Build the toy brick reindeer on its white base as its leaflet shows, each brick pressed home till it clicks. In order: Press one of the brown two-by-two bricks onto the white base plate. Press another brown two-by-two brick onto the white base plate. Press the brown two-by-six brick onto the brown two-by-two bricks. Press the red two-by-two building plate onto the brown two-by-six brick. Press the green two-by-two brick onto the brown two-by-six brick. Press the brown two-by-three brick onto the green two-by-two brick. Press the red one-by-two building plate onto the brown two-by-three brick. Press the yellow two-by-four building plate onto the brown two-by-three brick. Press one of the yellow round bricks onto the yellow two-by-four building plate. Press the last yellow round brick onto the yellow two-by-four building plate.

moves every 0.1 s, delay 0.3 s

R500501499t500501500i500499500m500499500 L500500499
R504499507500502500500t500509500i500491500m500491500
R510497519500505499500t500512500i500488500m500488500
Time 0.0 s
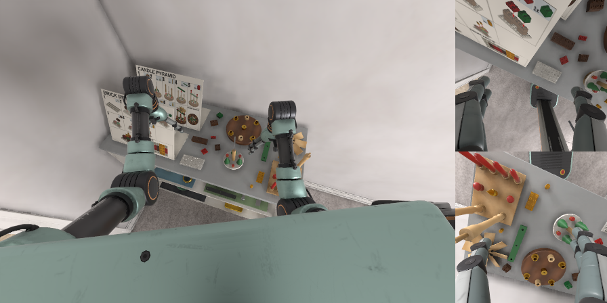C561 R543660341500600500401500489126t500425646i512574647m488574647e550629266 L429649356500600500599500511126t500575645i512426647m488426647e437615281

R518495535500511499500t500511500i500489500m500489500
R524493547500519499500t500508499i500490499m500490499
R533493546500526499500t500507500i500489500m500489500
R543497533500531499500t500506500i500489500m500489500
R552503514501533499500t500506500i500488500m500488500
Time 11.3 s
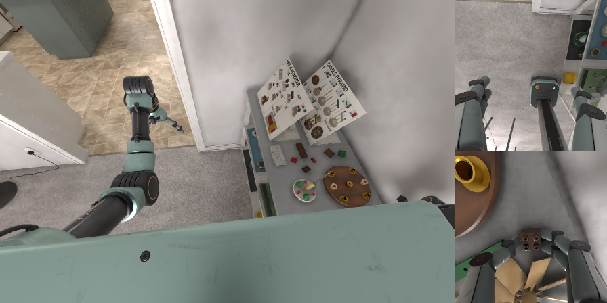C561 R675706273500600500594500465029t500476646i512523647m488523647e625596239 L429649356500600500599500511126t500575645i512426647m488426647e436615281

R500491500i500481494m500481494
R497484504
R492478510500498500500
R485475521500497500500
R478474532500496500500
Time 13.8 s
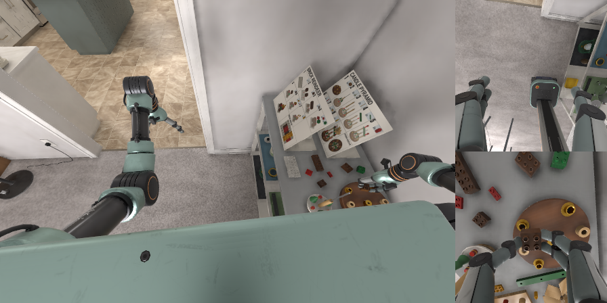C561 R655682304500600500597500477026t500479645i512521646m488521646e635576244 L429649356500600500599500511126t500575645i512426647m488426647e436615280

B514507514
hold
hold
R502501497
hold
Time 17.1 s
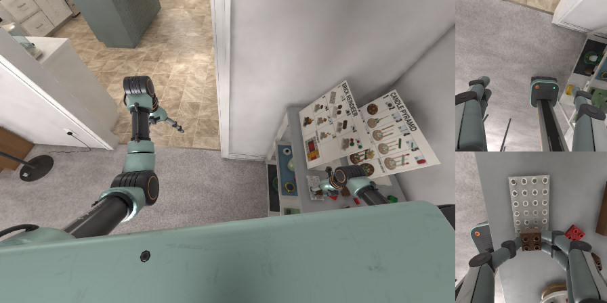C561 R612702304502600500600498496026t500479645i512521646m488521646e615609232 L429649356500600500599500511126t500575645i512426647m488426647e436615281

R500505499
R499505499
R500505500
R500507499
R500510499
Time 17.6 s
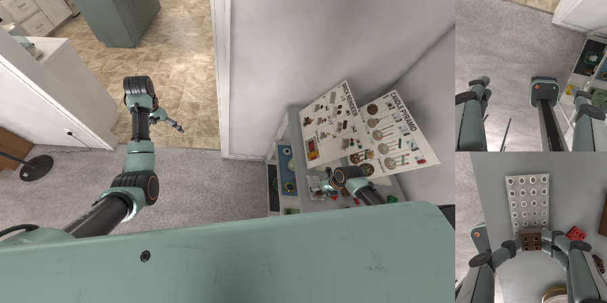C561 R612704304502600500600498495026t500479645i512521646m488521646e613610233 L429649356500600500599500511126t500575645i512426647m488426647e436615281

R500511499
R500511499
hold
hold
R500505499
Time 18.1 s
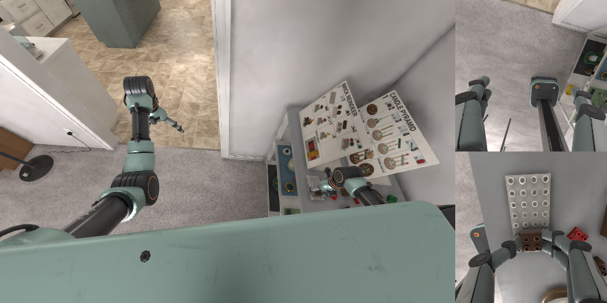C561 R613705305502600501600498495026t500479644i512522646m488522646e613611234 L429649357500600500599500511126t500575645i512426647m488426647e437615282

R500501499t500517494i500486496m500486496
R500500499t500506498i500495499m500495499
Rt500499500i500501500m500501500
Rt500498500i500502500m500502500
R499501499t500498500i500503500m500503500
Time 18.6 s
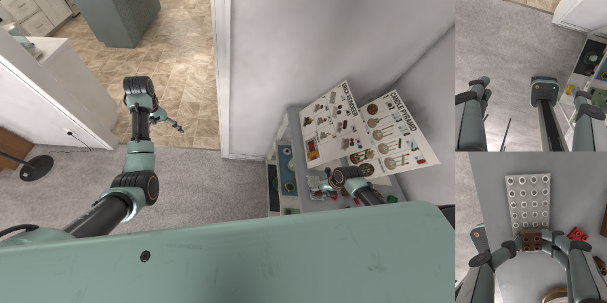C561 R612704304502600500600498495027t500479645i512522646m488522647e613611232 L429649356500600500599500511126t500575645i512426647m488426647e436615281

hold
hold
hold
hold
R500499499
R500498499t500502501i500496500m500496500
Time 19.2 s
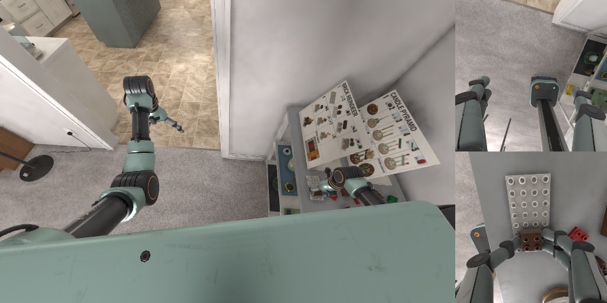C561 R612704304502600500600498495033t500476645i512525647m488525647e613611233 L429649356500600500599500511126t500575645i512426647m488426647e436615281

Rt500503501i500495500m500495500
Rt500504501i500495500m500495500
Rt500501500i500499500m500499500
Rt500510496i500493497m500493497
Rt500519492i500486495m500486495
Rt500524489i500481493m500481493
hold
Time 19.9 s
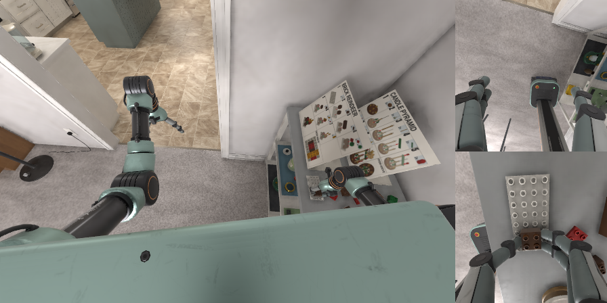C561 R612704304502600500600498495029t500477646i512523647m488523647e613610233 L429649356500600500599500511126t500575645i512426647m488426647e436615281

Rt500523490i500481493m500481493
R499502499
R499503499
R500505499
R500506499
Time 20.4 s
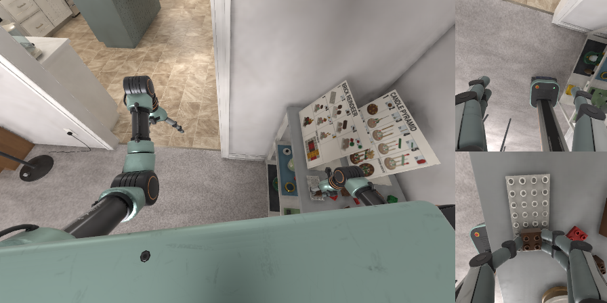C561 R612704304502600500600498495026t500479645i512522646m488522646e613610232 L429649356500600500599500511126t500575645i512426647m488426647e436615281

R500506499
hold
hold
R500503499
R500501499500500500500t500517493i500486496m500486496
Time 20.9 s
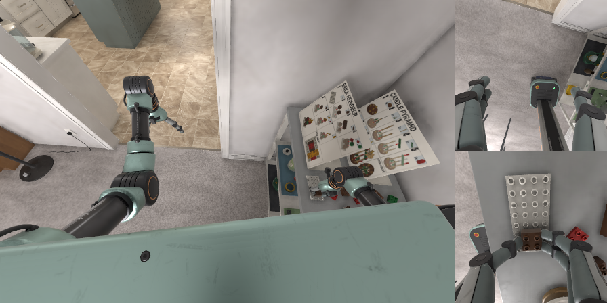C561 R612704304502600500600498495026t500479645i512522646m488522646e613611233 L429649356500600500599500511126t500575645i512426647m488426647e437615281

R499501499t500506498i500495499m500495499
Rt500499500i500501500m500501500
R499501499t500498500i500502500m500502500
Rt500497500i500503500m500503500
Rt500496500i500504500m500504500
Rt500495500i500504500m500504500
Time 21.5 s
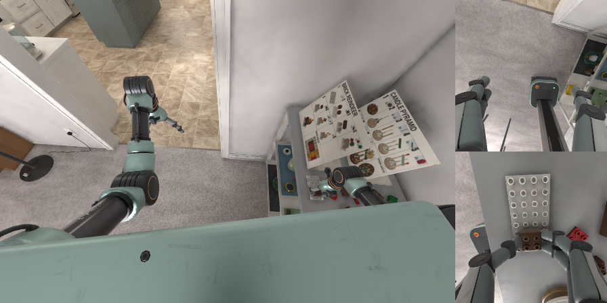C561 R612704304503600500600497495029t500477645i512523646m488523646e613611232 L429649356500600500599500511126t500575645i512426647m488426647e436615281

hold
Rt500497500
hold
hold
hold
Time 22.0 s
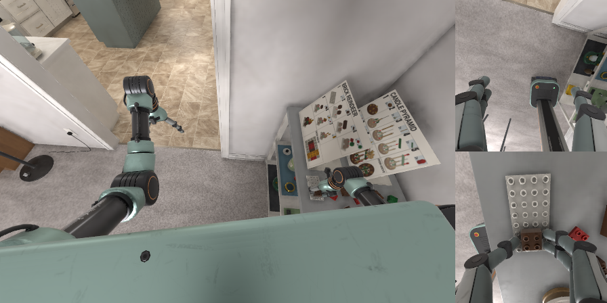C561 R612704304502600500600498495040t500472645i512528646m488528646e612611232 L429649356500600500599500511126t500575645i512426647m488426647e436615281

R500496499
R500491499
R500486499
R500485498
R499490499
hold
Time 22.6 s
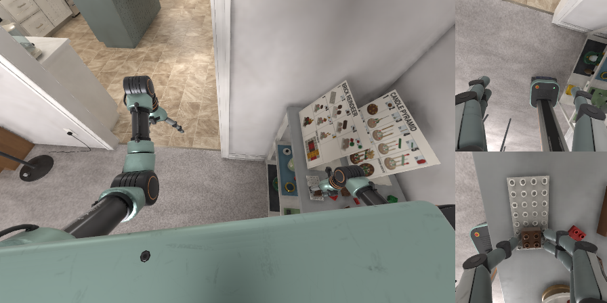C561 R612701304503600501600497495041t500471645i512528646m488528646e615608232 L429649356500600500599500511126t500575645i512426647m488426647e436615281

hold
R500501499
hold
hold
R501501499
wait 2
R500500499
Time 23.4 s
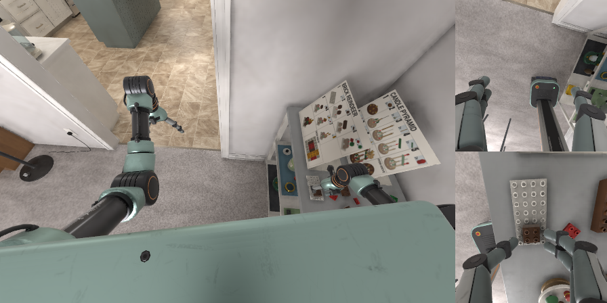C561 R612698304502600500600498495041t500471645i512528646m488528646e617606232 L429649356500600500599500511126t500575645i512426647m488426647e436615281

hold
hold
Rt500497501i500503501m500503501
Rt500486504i500513503m500513503
Rt500471504i500527503m500527503
Rt500460500i500539500m500539500
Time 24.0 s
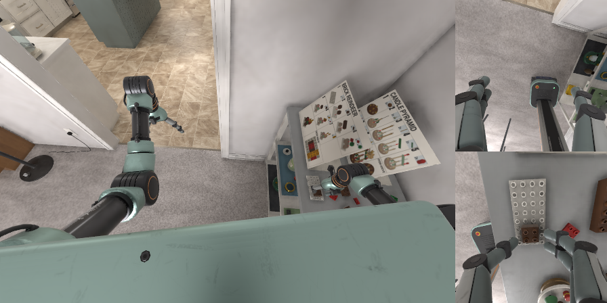C561 R612698304502600500600498495041t500470645i512529647m488529647e617606232 L429649356500600500599500511126t500575645i512426647m488426647e436615281

Rt500467497i500530498m500530498
Rt500482496i500521496m500520496
Rt500492497m500509497
Rt500497499m500505499
hold
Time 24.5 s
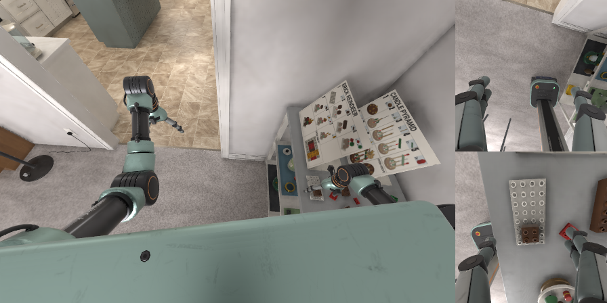C561 R612698304502600500600498495125t500427647i512569648m488569648e617606232 L429649356500600500599500511126t500575645i512426647m488426647e436615281

Ri500501500m500501500
R501499499t500510500i500491500m500490500
R502496498t500513500i500487500m500488500
R505494497m500489500
R508494496t500508499i500489499m500490499
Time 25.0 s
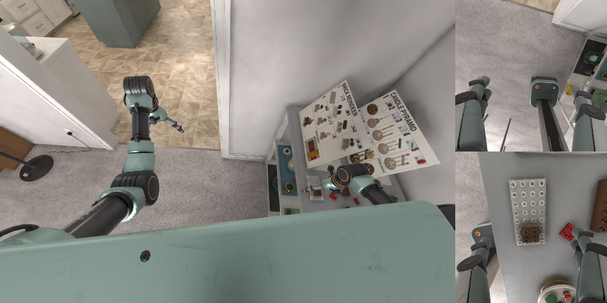C561 R612698304502600500600498495126t500426646i512572647m488571647e618606232 L429649356500600500599500511126t500575645i512426647m488426647e436615281

R510495496500500501500t500507500i500488500m500489500
R512497494500499501500t500506500i500488500m500489500
R514498493t500507500i500487499m500488500
R515500491500498501500t500507500i500488494m500488496
R516502490499497501500t500508500i500487489m500488492
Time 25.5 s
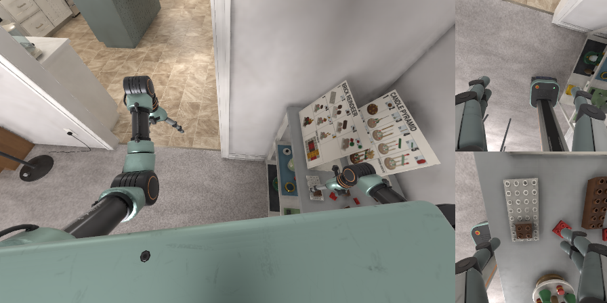C561 R617695302502600500600498496093t500442646i512552646m488553647e623599232 L429649356500600500599500511126t500575645i512426647m488426647e436615281

R517503488499496501500t500508500i500487486m500487485
R517504488500495501500t500509497i500491490m500489488
R518504487500494501500t500509493i500497494m500497493
R517504486500494501500t500509490i500498498m500497497
R517503486500493500500t500512486
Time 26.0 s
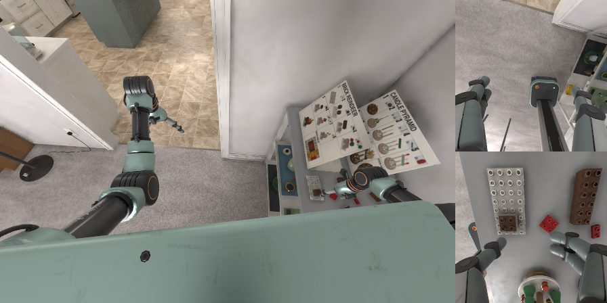C561 R625696297500600499600500501061t500454645i512531633m488532634e628592233 L429649356500600500599500511126t500575645i512426647m488426647e436615281

R516502486500492500500t500511496i500496499
R515501487501491500500t500499501i500499500
R514501487501491500500t500499499
R513500488500492500500t500500495
R512499489500492500500t500503495
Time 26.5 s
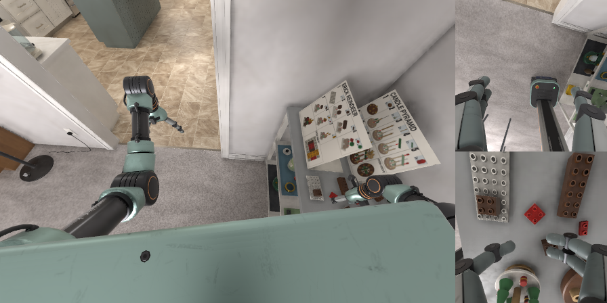C561 R633697291499600500599501515044t500468634i512528630m488530631e631585233 L429649356500600500599500511126t500575645i512426647m488426647e436615281

R512498490500493499500t500504498i500496498m500495498
R510499491500493499500t500501499i500501500m500499500
R509499493500494500500t500503498i500498499m500498499
R509500493500495500500t500500499i500502501m500502501
R508501495500496500500
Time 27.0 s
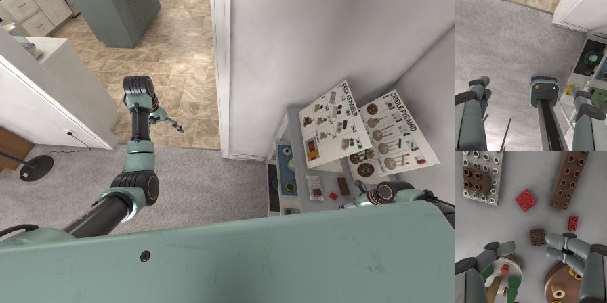C561 R640696286500600500596500528041t500470630i512527630m488527630e634578234 L429649356500600500599500511126t500575645i512426647m488426647e436615281

R506504495t500499501
R503506497
R501506498i500501500
hold
R500501499
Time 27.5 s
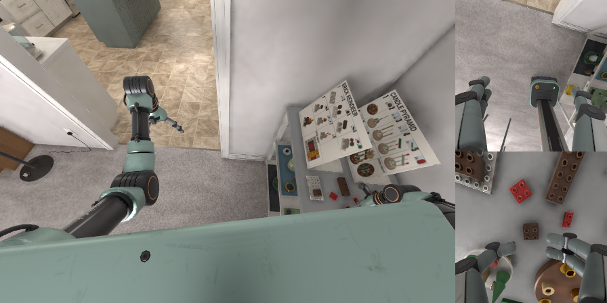C561 R643697283500600500594500534042t500470629i512529631m488529631e634578234 L429649356500600500599500511126t500575645i512426647m488426647e436615281

hold
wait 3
R499501500
hold
hold
R499500499
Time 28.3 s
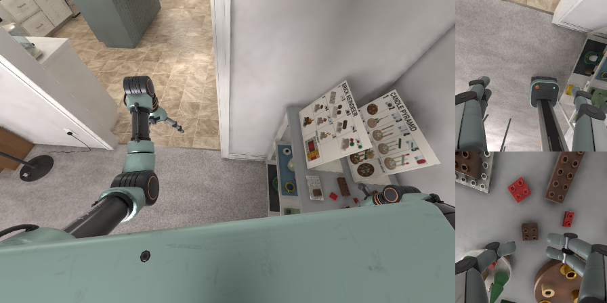C561 R644698283500600500594500533043t500470630i512529631m488529631e633579233 L429649356500600500599500511126t500575645i512426647m488426647e436615281

hold
hold
hold
hold
hold
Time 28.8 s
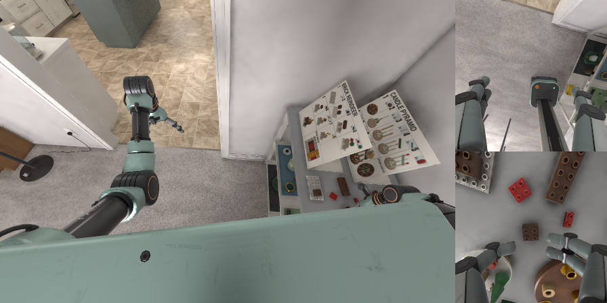C561 R643698283500600500594500533043t500470630i512529631m488529631e633579233 L429649356500600500599500511126t500575645i512426647m488426647e436615281

R500510499
R500519500
R499525500
R499524500
R499520499
R499514499
R499507499
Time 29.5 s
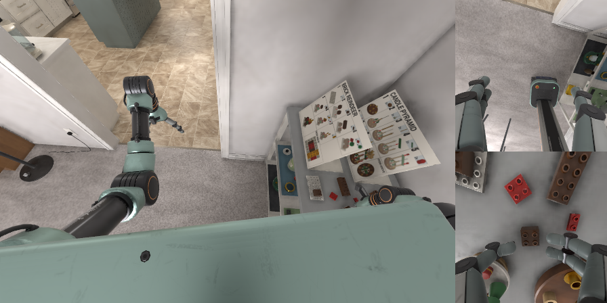C561 R644705284499600500594501533043t500470630i512530631m488529631e627592230 L429649356500600500599500511126t500575645i512426647m488426647e436615281

R500503499
hold
hold
Rt500505500i500496500m500496500
Rt500513500i500488500m500488500
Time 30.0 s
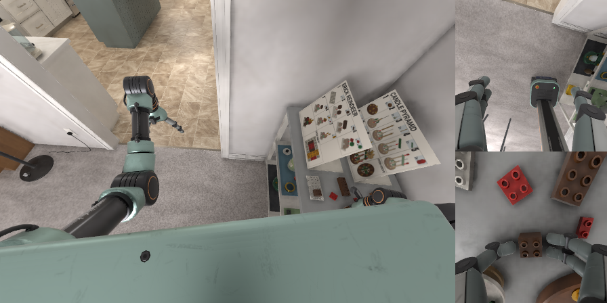C561 R643710284500600500594500533043t500470630i512530631m488529631e624597230 L429649356500600500599500511126t500575645i512426647m488426647e436615281

Ri500488500m500488500
Rt500509500i500488500m500488500
Rt500498498i500499498m500498498
Rt500504495i500495496m500494496
R499502499t500510492i500491494m500491493
Rt500513493i500490495m500490495
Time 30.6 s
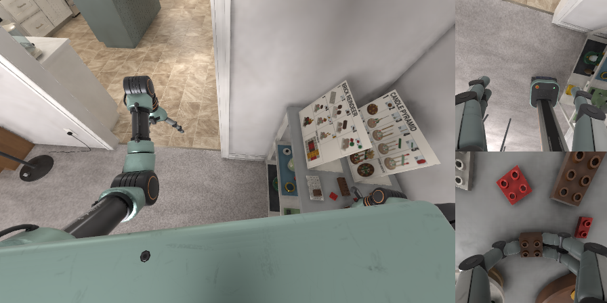C561 R644709284500600500594500533027t500477631i512522632m488521632e624596230 L429649356500600500599500511126t500575645i512426647m488426647e436615281

R499500499t500514494i500488496m500488495
R500496499
R500492500500499500500
R498489502500493500500
R495488504500486500500
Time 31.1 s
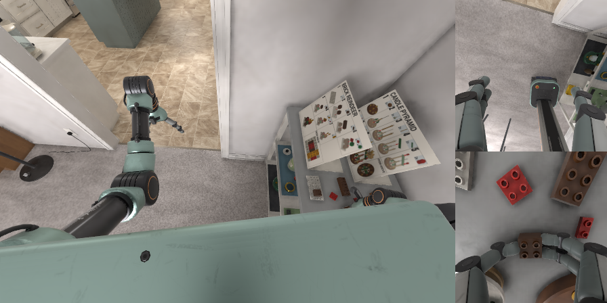C561 R643710283500600500594500533026t500477629i512520630m488520630e624596230 L429649356500600500599500511126t500575645i512426647m488426647e436615281

R492488508501478500500
R490490511500472500500
R488492513500468500500
R488494514500467500500
R488495515500465500500
